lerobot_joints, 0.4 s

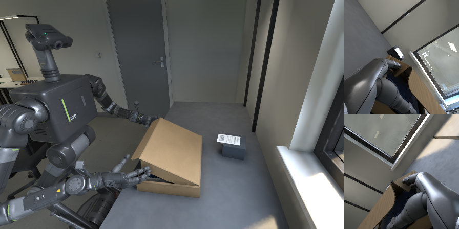R joints -14 40 -16 126 -23 -9 149, 410 -147 138, 46 89 4, 89 -45 -8, 96, tips 15 -12 123, 21 107 124, 4 110 125, -12 108 121, -28 104 102. L joints -16 40 -13 126 -21 -8 147, 407 161 136, 47 -88 4, -88 -47 8, 96, tips 15 13 123, 21 -108 123, 4 -111 125, -13 -107 122, -27 -101 104. Torso joints 288. Base. Camera 684 -626 611, -20 87 -45, 98 19 -7
{"right_j1.pos": -13.9, "right_j2.pos": 39.8, "right_j3.pos": -15.8, "right_j4.pos": 125.9, "right_j5.pos": -23.2, "right_j6.pos": -8.9, "right_j7.pos": 149.0, "right_grip.pos": 100, "right_thumb_x.pos": 14.7, "right_thumb_y.pos": -12.3, "right_thumb_z.pos": 122.9, "right_index_x.pos": 20.8, "right_index_y.pos": 106.6, "right_index_z.pos": 123.8, "right_middle_x.pos": 3.7, "right_middle_y.pos": 110.1, "right_middle_z.pos": 124.5, "right_ring_x.pos": -12.4, "right_ring_y.pos": 108.4, "right_ring_z.pos": 121.3, "right_little_x.pos": -27.8, "right_little_y.pos": 104.2, "right_little_z.pos": 102.3, "left_j1.pos": -16.3, "left_j2.pos": 39.6, "left_j3.pos": -12.8, "left_j4.pos": 126.0, "left_j5.pos": -20.6, "left_j6.pos": -7.8, "left_j7.pos": 146.8, "left_grip.pos": 100, "left_thumb_x.pos": 14.8, "left_thumb_y.pos": 12.6, "left_thumb_z.pos": 122.7, "left_index_x.pos": 21.2, "left_index_y.pos": -108.3, "left_index_z.pos": 123.2, "left_middle_x.pos": 4.0, "left_middle_y.pos": -110.9, "left_middle_z.pos": 124.6, "left_ring_x.pos": -12.7, "left_ring_y.pos": -106.6, "left_ring_z.pos": 121.5, "left_little_x.pos": -27.3, "left_little_y.pos": -101.4, "left_little_z.pos": 103.8, "t1.pos": 288.3, "forward.pos": 0.0, "left.pos": 0.0, "turn_left.pos": 0.0}

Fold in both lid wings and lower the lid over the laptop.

{"right_j1.pos": -14.8, "right_j2.pos": 45.0, "right_j3.pos": -16.5, "right_j4.pos": 121.5, "right_j5.pos": -23.0, "right_j6.pos": -0.8, "right_j7.pos": 147.7, "right_grip.pos": 100, "right_thumb_x.pos": 14.8, "right_thumb_y.pos": -12.5, "right_thumb_z.pos": 123.4, "right_index_x.pos": 21.7, "right_index_y.pos": 105.8, "right_index_z.pos": 123.9, "right_middle_x.pos": 2.3, "right_middle_y.pos": 103.6, "right_middle_z.pos": 126.5, "right_ring_x.pos": -12.4, "right_ring_y.pos": 106.3, "right_ring_z.pos": 121.4, "right_little_x.pos": -27.8, "right_little_y.pos": 104.9, "right_little_z.pos": 102.1, "left_j1.pos": -17.3, "left_j2.pos": 45.0, "left_j3.pos": -13.7, "left_j4.pos": 121.4, "left_j5.pos": -20.1, "left_j6.pos": 0.6, "left_j7.pos": 144.9, "left_grip.pos": 100, "left_thumb_x.pos": 14.9, "left_thumb_y.pos": 12.7, "left_thumb_z.pos": 123.5, "left_index_x.pos": 21.3, "left_index_y.pos": -107.2, "left_index_z.pos": 123.8, "left_middle_x.pos": 3.9, "left_middle_y.pos": -104.7, "left_middle_z.pos": 126.4, "left_ring_x.pos": -12.7, "left_ring_y.pos": -106.6, "left_ring_z.pos": 121.6, "left_little_x.pos": -27.8, "left_little_y.pos": -104.3, "left_little_z.pos": 101.9, "t1.pos": 288.1, "forward.pos": -0.1, "left.pos": 0.0, "turn_left.pos": 0.0}
